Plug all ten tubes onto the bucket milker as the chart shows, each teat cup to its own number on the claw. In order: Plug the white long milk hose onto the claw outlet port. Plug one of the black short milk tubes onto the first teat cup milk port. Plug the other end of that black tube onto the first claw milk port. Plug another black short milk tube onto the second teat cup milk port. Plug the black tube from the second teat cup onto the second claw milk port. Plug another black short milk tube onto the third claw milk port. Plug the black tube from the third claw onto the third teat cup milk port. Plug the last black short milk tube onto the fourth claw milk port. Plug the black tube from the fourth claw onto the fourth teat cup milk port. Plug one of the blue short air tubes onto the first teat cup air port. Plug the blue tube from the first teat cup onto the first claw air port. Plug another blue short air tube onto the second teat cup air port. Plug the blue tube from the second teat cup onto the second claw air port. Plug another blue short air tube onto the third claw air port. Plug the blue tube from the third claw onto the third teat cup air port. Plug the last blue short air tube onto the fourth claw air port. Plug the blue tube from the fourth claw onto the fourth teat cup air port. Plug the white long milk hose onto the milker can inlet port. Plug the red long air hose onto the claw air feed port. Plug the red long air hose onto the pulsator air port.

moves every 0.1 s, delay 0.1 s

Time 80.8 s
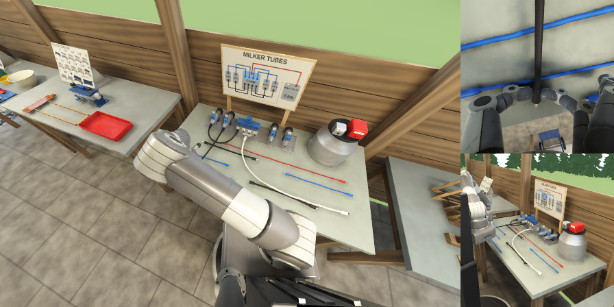C556 R442714364507600495578491438010t500481657i530615664m500515659r470616664e458578298 E502556

R501476500i500492505r500492505
R501484501i500492505r500492505
R501495501i500492505r500492505
Ri500492504r500492505
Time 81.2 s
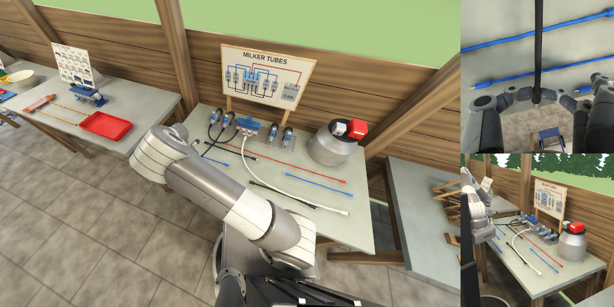C556 R441705364507600496578492438010t500481657i530606671m500515659r470606671e460573295 E502556

Ri500494503m500473482r500493503
R502499501500499500500i500495502
R507497502500494501500
R513495504500488501500i500497501r500498501
